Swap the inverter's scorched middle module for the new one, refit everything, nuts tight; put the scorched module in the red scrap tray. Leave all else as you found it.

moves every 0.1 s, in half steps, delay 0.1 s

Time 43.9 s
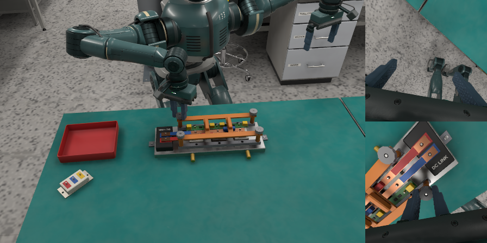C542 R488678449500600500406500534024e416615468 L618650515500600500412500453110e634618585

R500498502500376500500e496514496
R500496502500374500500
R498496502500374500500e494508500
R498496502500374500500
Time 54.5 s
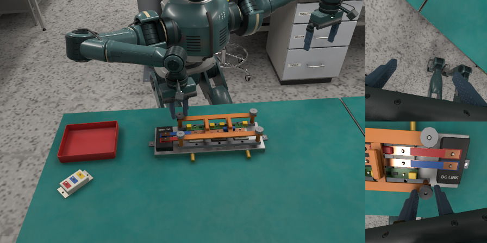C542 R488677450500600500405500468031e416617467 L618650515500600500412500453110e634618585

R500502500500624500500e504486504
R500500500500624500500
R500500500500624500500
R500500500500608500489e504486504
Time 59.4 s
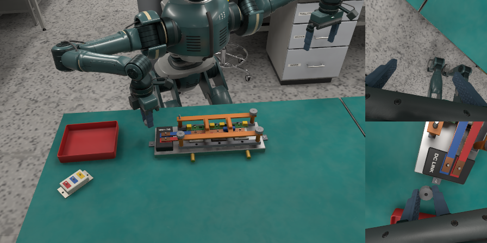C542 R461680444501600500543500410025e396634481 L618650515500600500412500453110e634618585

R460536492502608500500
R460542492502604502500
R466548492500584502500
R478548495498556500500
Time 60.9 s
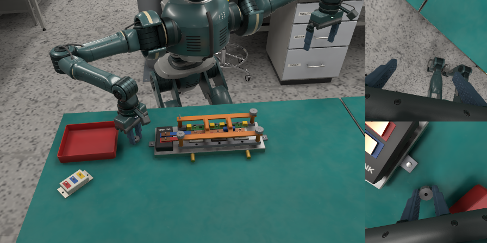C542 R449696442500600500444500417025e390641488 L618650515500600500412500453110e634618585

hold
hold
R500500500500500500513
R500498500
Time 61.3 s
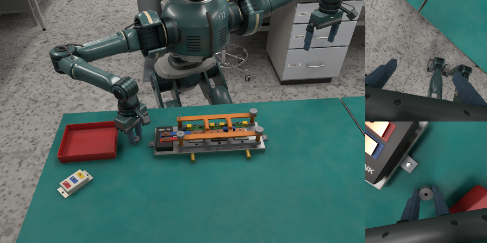C542 R450696442500600500444500417025e390641488 L618650515500600500412500453110e634618585

hold
hold
hold
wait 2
R500482500
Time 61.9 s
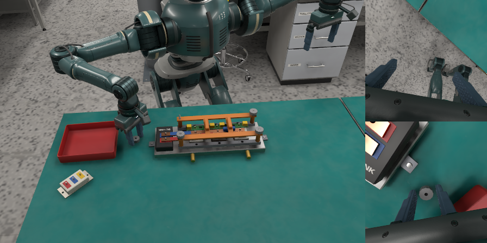C542 R450696442500600500444500417038e390641488 L618650515500600500412500453110e634618585

R504460498500506500500
R522442491500538500500
R541434484500574500500
R553438481500598500500
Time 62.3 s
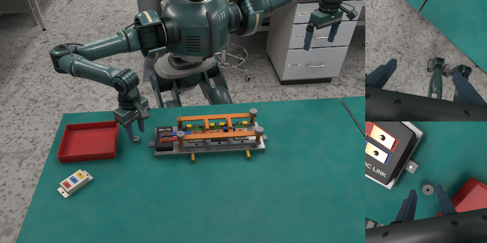C542 R452687440500600500430500428038e392639486 L618650515500600500412500453110e634618585

R557450481502606500500
R557462481502608500500e542464456
R557468481500610500500
R555470479500610500500
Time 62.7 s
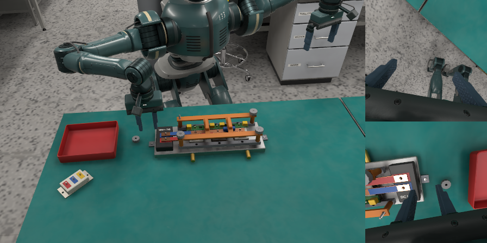C542 R464677436500600500400500496038e400633476 L618650515500600500412500453110e634618585

R557472479500608500500
R559472477500610500500
R563474479500608500500e556466467
R567482475500604500500
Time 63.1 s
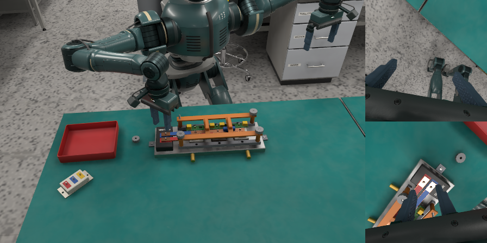C542 R477671432500600500427500568038e410627468 L618650515500600500412500453110e634618585

R569492476500594500500
R551510483500562500500
R529520489500530500500
R508518494500510498500
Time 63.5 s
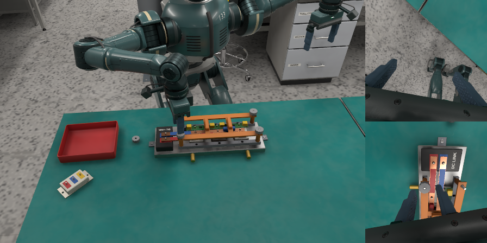C542 R489671427499600500474499596038e422622462 L618650515500600500412500453110e634618585

hold
hold
hold
R500506500
R500512500
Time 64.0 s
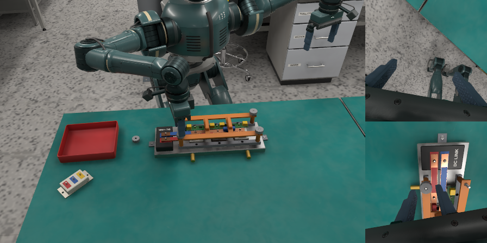C542 R489673427500600500476500597038e423623461 L618650515500600500412500453110e634618585

R500520500
R500524500
R500522500
R500516500
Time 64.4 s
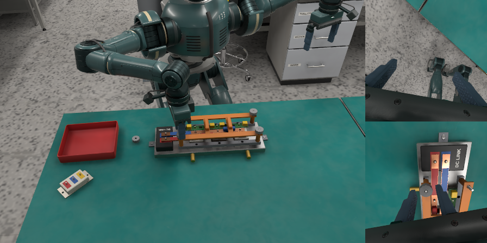C542 R489676427500600500476500597038e422624461 L618650515500600500412500453110e634618585

hold
R500504500
hold
R500500500500500500477
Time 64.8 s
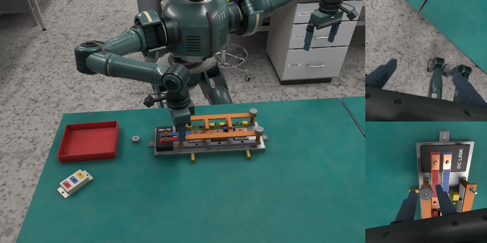C542 R489678427500600500476500597038e422625461 L618650515500600500412500453110e634618585

hold
hold
hold
hold
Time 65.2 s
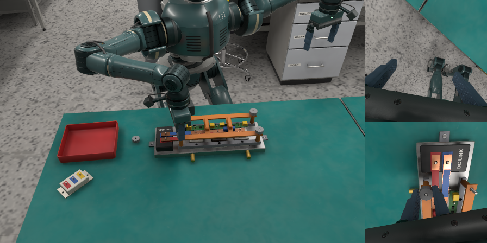C542 R489678427500600500476500597024e422625461 L618650515500600500412500453110e634618585

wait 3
R500500500498452500500
R500500500498404500500e500500500
R500500500498382500500
R500500500498380500500
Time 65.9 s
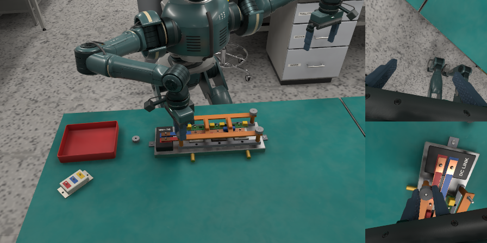C542 R489678427500600500446500584024e422625461 L618650515500600500412500453110e634618585

R500500500498380500500
R500500500498380500500
R500500502498380500500e494506502
R500500502498380498500
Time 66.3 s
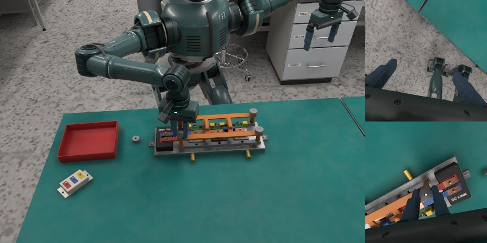C542 R489678427500600501403499524024e423627460 L618650515500600500412500453110e634618585

R500498502498380498500
R500498502498380498500e496502502
R500498502500380498500
R500498502500380498500
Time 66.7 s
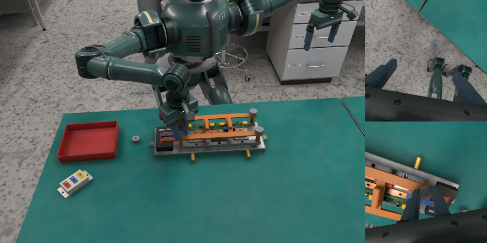C542 R489678427499600500425500433024e422628460 L618650515500600500412500453110e634618585

R500498502500380498500
R500498502500380498500
R500498502500380500500e500500500
R500498502500378500500
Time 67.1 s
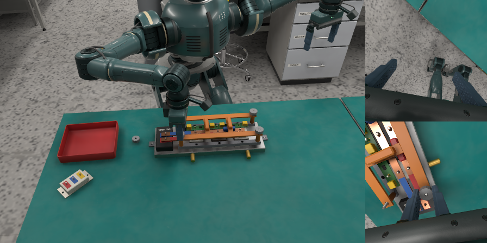C542 R489678427500600500502500400024e422630460 L618650515500600500412500453110e634618585

R500498502500380500500
R500498500500380500500
R500498500500380500500
R500498500500380500500e500500500
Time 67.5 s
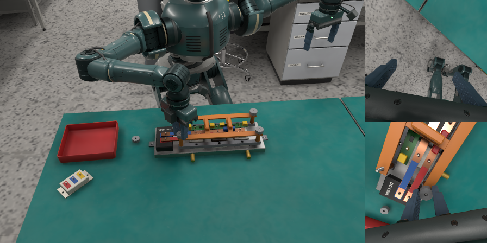C542 R489678427500600500578500437024e422631460 L618650515500600500412500453110e634618585

R500498500500380500500
R500498500500380500500
R500498500500380500500
R500498500500388500500e500500500
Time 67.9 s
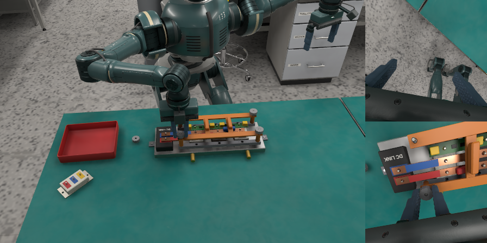C542 R489678427499600500598500518024e423632459 L618650515500600500412500453110e634618585

R500498500500426500500
hold
hold
R500498500500500500500
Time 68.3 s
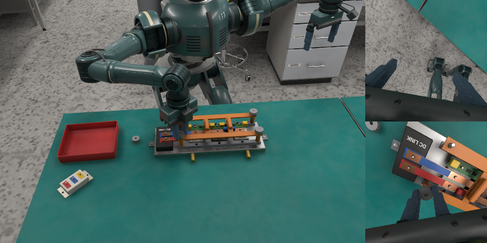C542 R489678427499600500575500566024e423632459 L618650515500600500412500453110e634618585

hold
R500498500500508500510
R500498500500548500507
R500500502500592500500
R500502502500614500500
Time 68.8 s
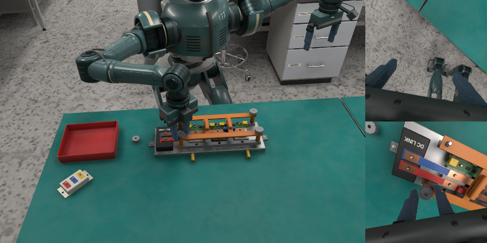C542 R489678427499600500583500555031e423632459 L618650515500600500412500453110e634618585

R500502500500618500500e498494502
R500500500500620500500
R500498500500620498500
R500500500500620498500
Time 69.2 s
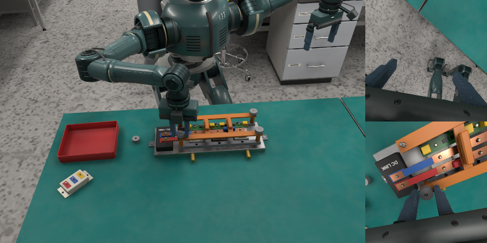C542 R489678427499600500597501475031e422631460 L618650515500600500412500453110e634618585

R500500500502620500500e500490502
R500500500502618500500
R500500500500620500500
R500500500500620500500
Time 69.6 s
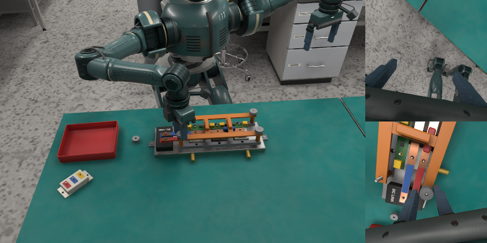C542 R489678427500600500544500410031e422630460 L618650515500600500412500453110e634618585

R500500500500620500500
R500500500500620500500e500490502
R500500500500620500500
R500500500500620500500
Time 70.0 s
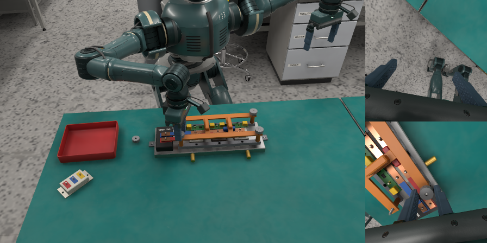C542 R489678427500600500460500408031e422629460 L618650515500600500412500453110e634618585

R500500500502618500500
R500500500500620500500e500490502
R500500500500620500500
R500500500500620500500
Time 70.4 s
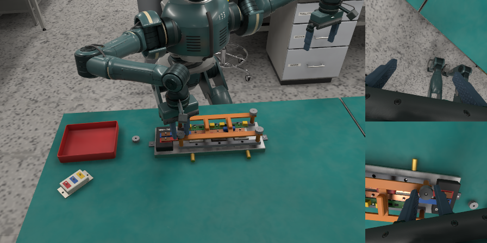C542 R489678427500600500408500461031e422627460 L618650515500600500412500453110e634618585

R500500500502620500500
R500500500500620500500e502490502
R500500500500602500489
R500500500500524500500
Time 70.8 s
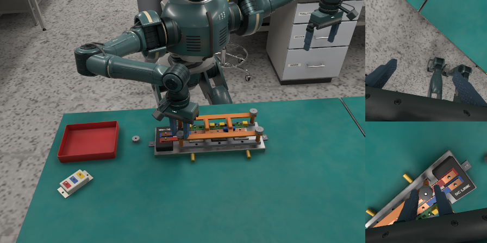C542 R489678427500600500416500554031e422626461 L618650515500600500412500453110e634618585

R500498500500436500500
R500500500500390500500
R500500500500380500500e500506498
R500498500500380500494
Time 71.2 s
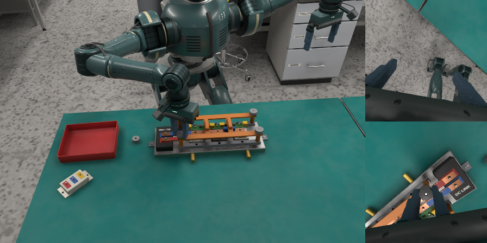C542 R489678427500600500406500534024e422627461 L618650515500600500412500453110e634618585

R500498500500378500500
R500498500498380500500e496502502
R500498500498380500500
R500498500500380500500
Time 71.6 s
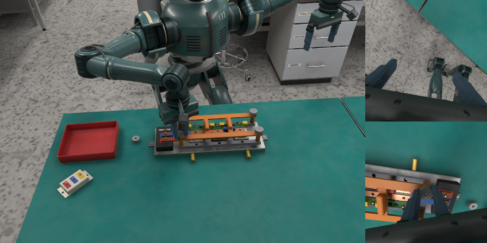C542 R489678427500600500414500450024e422628460 L618650515500600500412500453110e634618585

R500498500500378500500
R500498500500378500500
R500498500500380500500e500500500
R500498500498380500500
